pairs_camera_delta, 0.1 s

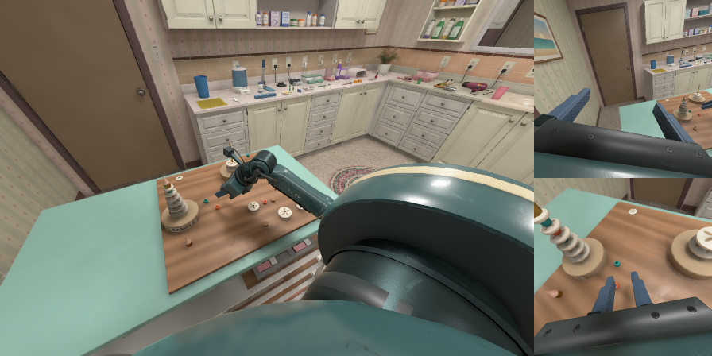R -153 42 603, -68 38 63, 32 -61 72, 28. L -479 107 -54, -38 -54 75, 87 8 49, 110. Base. Head -43 40. Camera 1362, 0 -77 -64

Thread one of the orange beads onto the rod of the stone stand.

R: position x=-5 y=+23 z=-7 rotation rx=+0.5 ry=-2.6 rz=+0.1 | L: position x=+0 y=+0 z=+0 | base forward=+0 left=+0 turn_left=+0.0
